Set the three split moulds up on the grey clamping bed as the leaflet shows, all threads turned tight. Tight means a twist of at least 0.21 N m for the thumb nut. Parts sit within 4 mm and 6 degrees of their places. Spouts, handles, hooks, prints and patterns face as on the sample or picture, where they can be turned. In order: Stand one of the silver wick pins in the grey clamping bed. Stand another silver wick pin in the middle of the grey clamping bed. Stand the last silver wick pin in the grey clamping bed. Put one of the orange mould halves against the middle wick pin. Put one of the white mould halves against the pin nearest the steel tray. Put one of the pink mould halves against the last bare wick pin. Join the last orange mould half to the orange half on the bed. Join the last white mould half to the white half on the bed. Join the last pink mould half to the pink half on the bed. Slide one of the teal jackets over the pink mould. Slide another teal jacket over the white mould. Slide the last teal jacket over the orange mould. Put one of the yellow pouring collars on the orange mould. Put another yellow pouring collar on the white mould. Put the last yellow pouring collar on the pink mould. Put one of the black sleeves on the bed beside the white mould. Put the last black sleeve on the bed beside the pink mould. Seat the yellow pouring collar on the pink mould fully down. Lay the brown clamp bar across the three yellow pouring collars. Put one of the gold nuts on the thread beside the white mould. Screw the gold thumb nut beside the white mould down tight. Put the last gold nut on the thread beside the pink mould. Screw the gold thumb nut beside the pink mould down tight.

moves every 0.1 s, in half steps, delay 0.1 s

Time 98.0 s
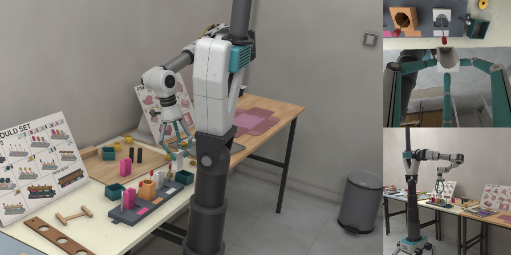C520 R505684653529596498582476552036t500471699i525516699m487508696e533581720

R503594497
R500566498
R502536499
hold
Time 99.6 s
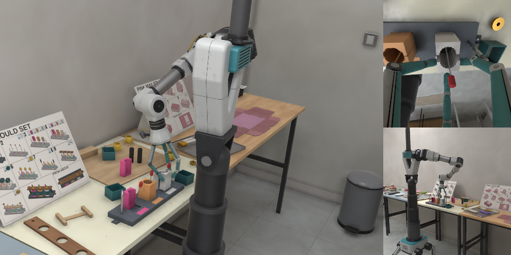C520 R495705658527596499583477551037t500471699i526515700m487508696e524590717

R494510501
R498514500
R498512500
R499508498
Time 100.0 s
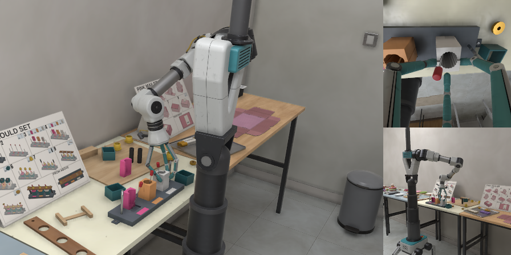C520 R494707658527596499583477551037t500471699i526516700m487508696e523591717

hold
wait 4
Rt500505499i495493498
R500496498t500499500i500500501
Ri501500500m499501500
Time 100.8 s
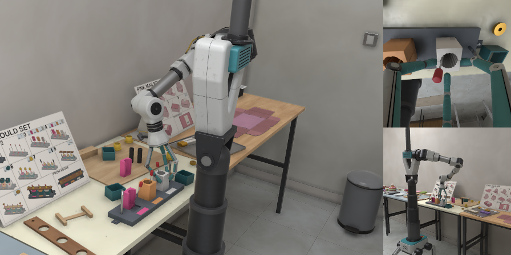C520 R493708658527596499583477551037t500471699i526516700m487508696e522591716

R500494498t500498500i501500500m498501500
R503484497t500498500i501500499m497502500
R503468497t500497500i502501500m497502500
R500442498t500492500i508504500m487507502e518468510
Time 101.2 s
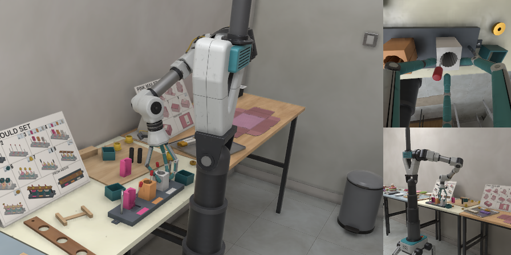C520 R494707658527596499583477551042t500468699i528517700m485509696e523591716

R500420498t500493500i507503500m485508503
R498402500t500496500i504501499m487508502
R494398501502502500500i500499500m493504501
R479412512505510503500
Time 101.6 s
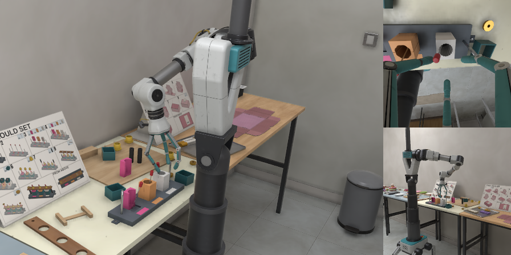C520 R493694659526597499583478551063t500461699i534520699m470518699e526585718

R462436524511520507500m498501501
R441466540518536512500i499500500
R425490550523548518500e494486501
R417512555525560524500
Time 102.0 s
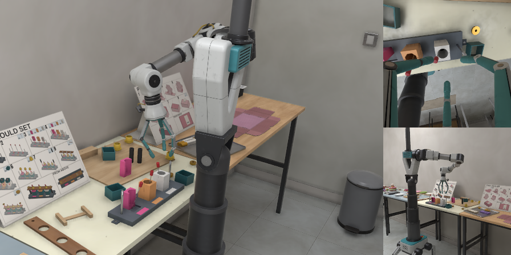C520 R486684664521598503591479537064t500461699i533519700m467519700e528580720

R416524554526564529500
R420532553526568531500
R422534552523568532500
R422538554521568534500
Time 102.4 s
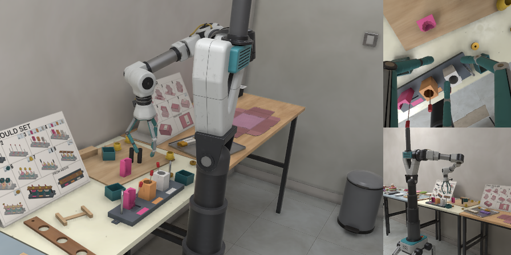C520 R470688674508599512600492498064t500461699i533519700m467519700e526580719

R419538555518566537500
R419540555514560536500e483520492
R420538551511554533500
R433530542508540527500
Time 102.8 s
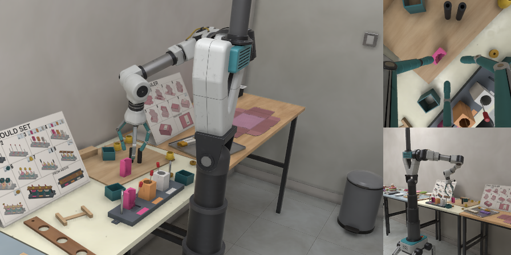C520 R455695684494598521591514460064t500461699i533519700m467519700e523584718

R450522531506528518500
R474512516
R490504506501506504500
R498498500
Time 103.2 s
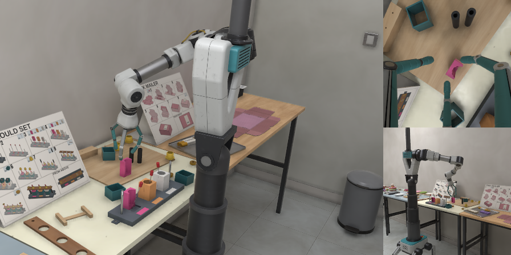C520 R447699690489596525581523447064t500461699i533519700m467519700e519586716

hold
hold
R500510498502498500500
R502526499502494500500
R502540499
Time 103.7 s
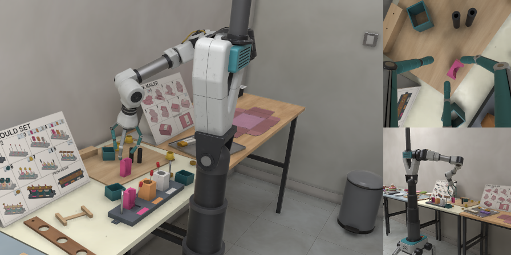C520 R446699690488596525581524447064t500461699i533519700m467519700e519587716

R502542499500496502500
R500536498
R502528499
R501516496500500500500
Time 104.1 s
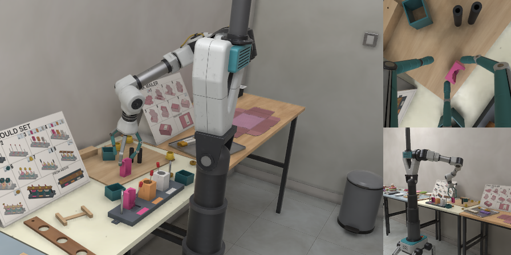C520 R446707691487596525582525449064t500461699i533519700m467519700e518590715

hold
hold
hold
R503498497t500503500i497498500m503498500
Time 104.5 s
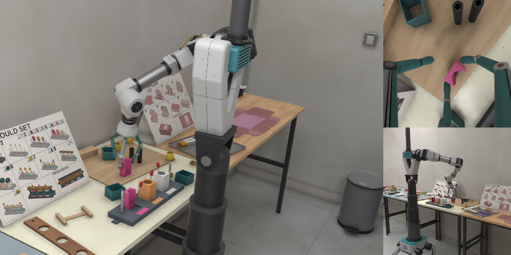C520 R446709691487596525582525449064t500461699i533519700m467519700e518591715

Rt500508500i493495500m508496500
Rt500512500i489494500m511494500
Rt500511500i490494500m510494500
R500498498t500501499i495498498m505497498
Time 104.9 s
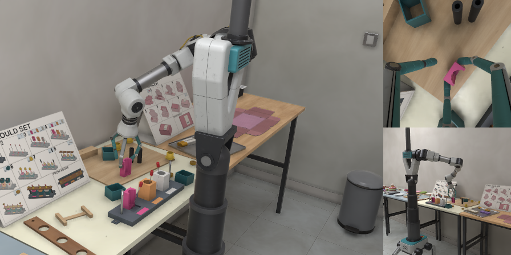C520 R446709691487596525582525449048t500471699i527515700m473515700e518591715

Rt500502499i491496497m509496497
Rt500503498i488495496m512495496
R501494496
R503478495500498500500
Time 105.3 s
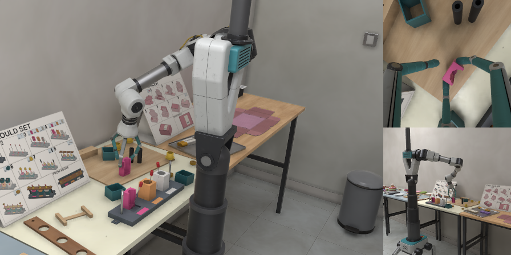C520 R446709691487596525582525449042t500476698i526512699m474512699e518591715

R504460491500494498500e510476509
R512440474499480494500m511498497e510464511
R519430453499464487500e508462510
R528430435498446481500e504468507
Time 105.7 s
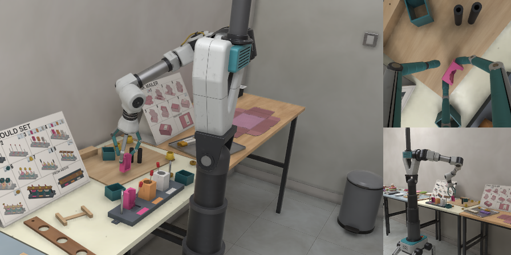C520 R447703688487596524586523454040t500477697i526511699m474511699e518588716

R532438425497434479500e503468507
R534446424495426476500
R531454427495424478500
R530458431495422478500
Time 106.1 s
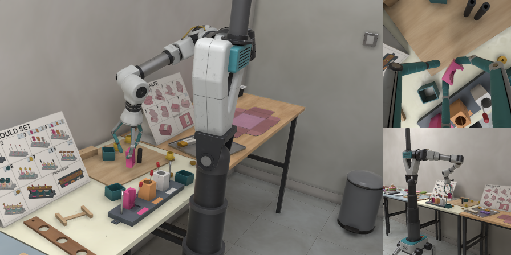C520 R453692676491598518599511491040t500477697i526511699m474511699e518582717

R528464433492420480500
R528464435492420482500
R527468436491420484500
R527468438489418485500e492482498
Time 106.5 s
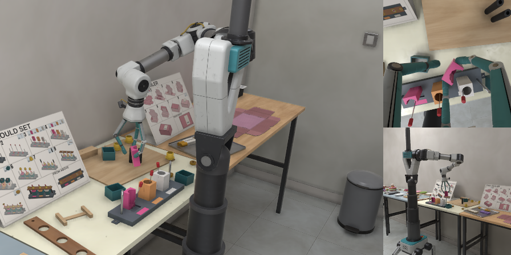C520 R458687665496599511593500537040t500477697i526511699m474511699e516579717

R526468440489418485500e492480500
R526468440489418487500e492480500
R526468440488418489500e490484498
R524468440486418491500
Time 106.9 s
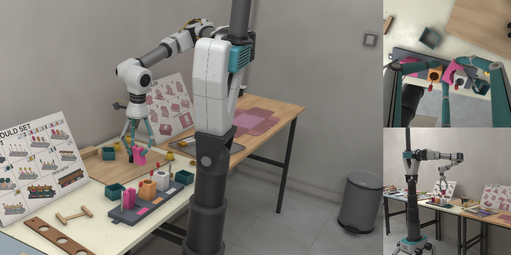C520 R463682654500600504564497576040t500477697i526511699m474511699e514576716

R524468440485418492500
R526470440483418494500
R526470440482418496500
R527470438482418496500
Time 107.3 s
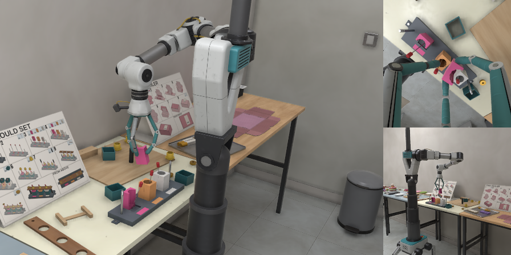C520 R467676644505600496520503598040t500477697i526511699m474511699e511574715

R527468438482420498500e487490495
R528468435480420499500e487490495
R528470435479420501500
R530474431479420503500
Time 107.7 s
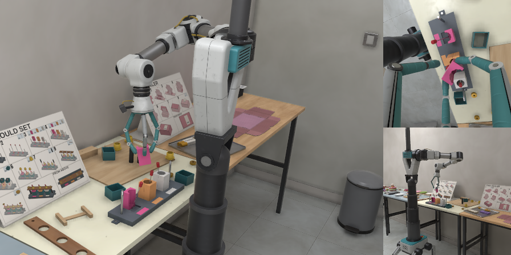C520 R472671633510599489473514595040t500477697i526511699m474511699e508573714

R531480429478420505500
R532492425478424505500
R534506426478428507500
R530532433480440506500e470532481
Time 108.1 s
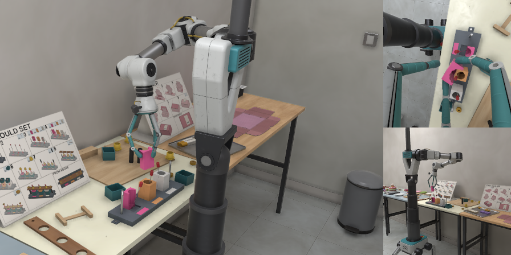C520 R478669621514597482433523570040t500477697i526511699m474511699e503574712

R525558444485454505500
R517592463491472504500
R509614478495486503500
R504626491
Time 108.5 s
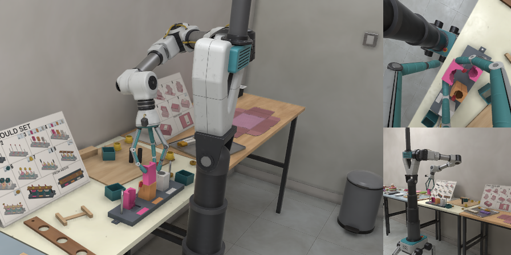C520 R482680612517596477416526548040t500477697i526511699m474511699e496581708

R503622497e500564484
R502600499e501548488
R500570498
R501538496
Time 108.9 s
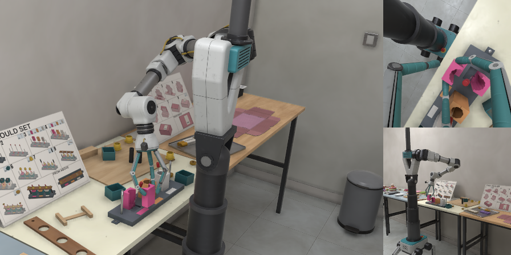C520 R482700611517596477416526547040t500477697i526511699m474511699e495593705

hold
R500502498500500500500
hold
hold
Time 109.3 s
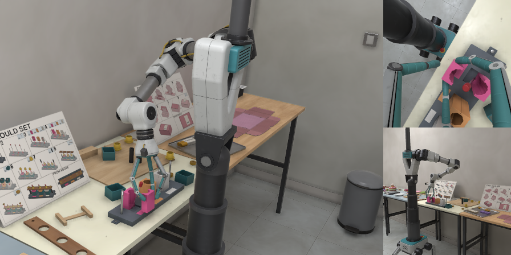C520 R482703611517596477416526547040t500477697i526511699m474511699e495595704

hold
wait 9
R491506504499500506500
R481514512495500511500
R469516519495500511500
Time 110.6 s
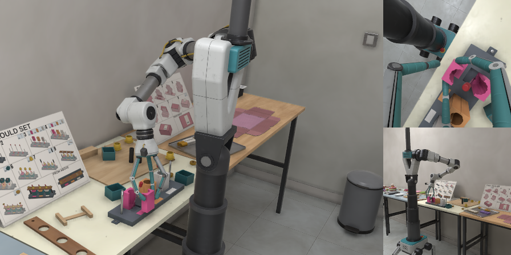C520 R482703611516596477415526547040t500477697i526511699m474511699e495595704

R464510520496500507500
R461504520
R461500520
R468498515
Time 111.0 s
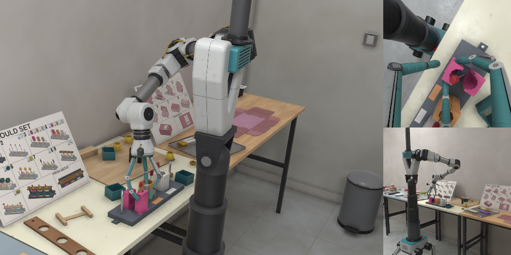C520 R475706615512596474414523546040t500477697i526511699m474511699e498595706

R477498511
R486504507
R493510503
R498514500
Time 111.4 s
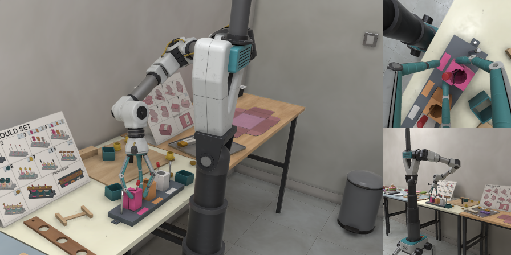C520 R470706618512596474414523546040t500477697i526511699m474511699e498595706

R499514498
hold
R500506498i490500498
hold
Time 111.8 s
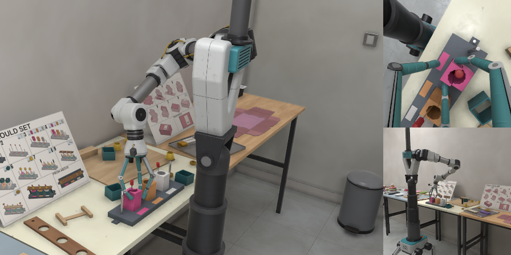C520 R470708618512596474414523546039t500477697i525509698m473509698e498596705

hold
hold
hold
hold
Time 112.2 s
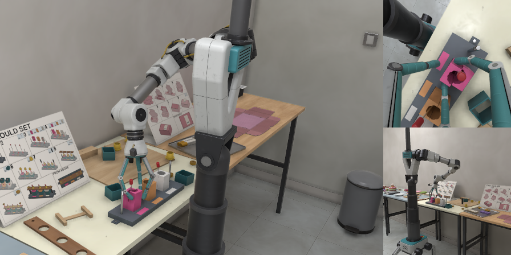C520 R470708618511596474414523546039t500477697i524509697m472509698e498596705

hold
hold
hold
hold
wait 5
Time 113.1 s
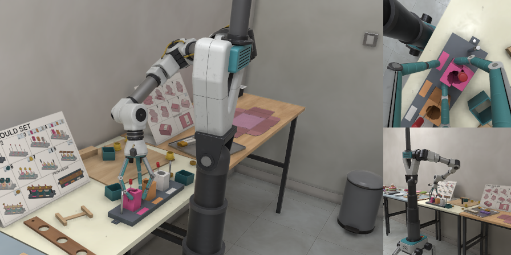C520 R470708618511596474414523546039t500477697i524508697m472509698e498596705

hold
hold
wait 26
R501496496
R501488496
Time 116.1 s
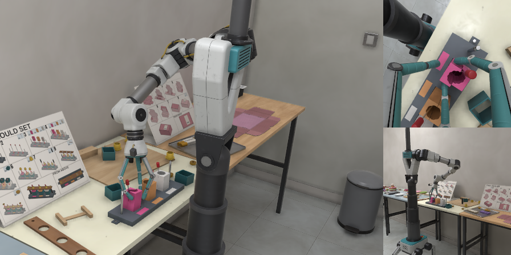C520 R470708618511596474414523546039t500477697i524508697m472509698e498596705

R501484496
R501482496
hold
hold
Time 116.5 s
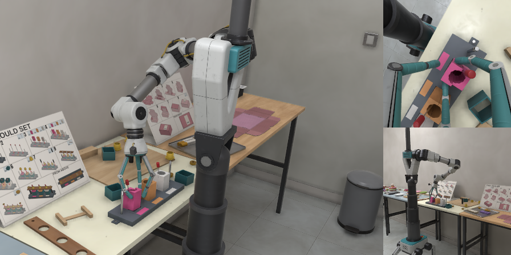C520 R470707618512596474414523546040t500477697i525510698m473511698e498595706

hold
hold
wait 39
R501498494509500496500
R500500492519500490500
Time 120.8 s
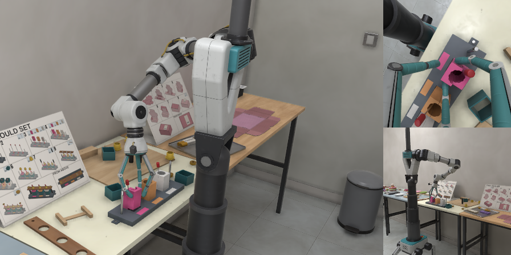C520 R470706618512596474414523546040t500477697i525510698m473511698e498595706

hold
R497500493512500494500
hold
hold
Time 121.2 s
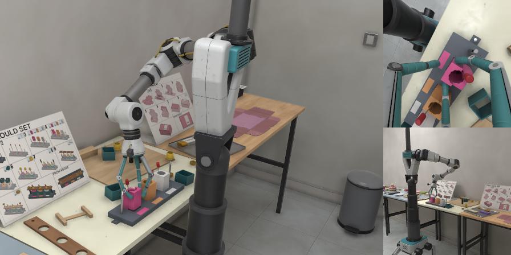C520 R470706618516597482415523548040t500477697i525510698m473511698e491595702

hold
hold
hold
hold
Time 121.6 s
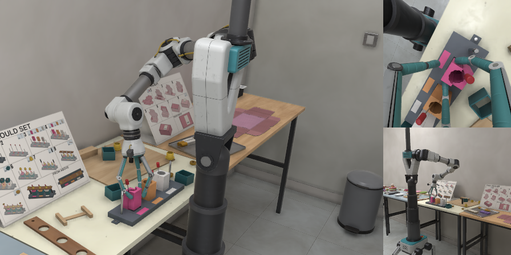C520 R470706618516597483415522548040t500477697i525510698m473511698e491595701

R503500497
hold
hold
hold
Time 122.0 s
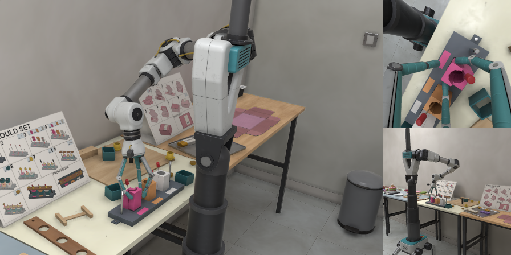C520 R470707618516597483415522548040t500477697i525510698m473511698e491595701

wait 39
R500504498
R500510498
R499514498
R499514498
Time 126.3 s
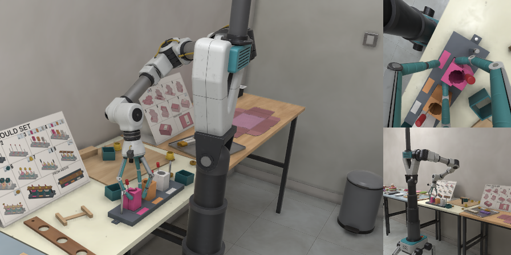C520 R470707618516597483415522548040t500477697i525510698m473511698e491595701

R499508498500500500500
hold
hold
hold
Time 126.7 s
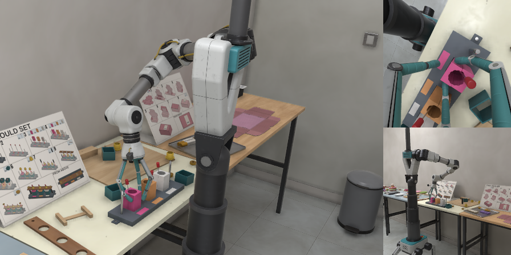C520 R470709618516597483415523548040t500477697i525509698m473511698e491596701

hold
hold
hold
hold
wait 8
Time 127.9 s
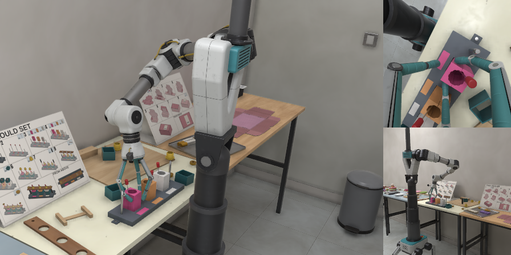C520 R470709618516597483415522548040t500477697i525509698m473511698e491596701

hold
hold
hold
hold
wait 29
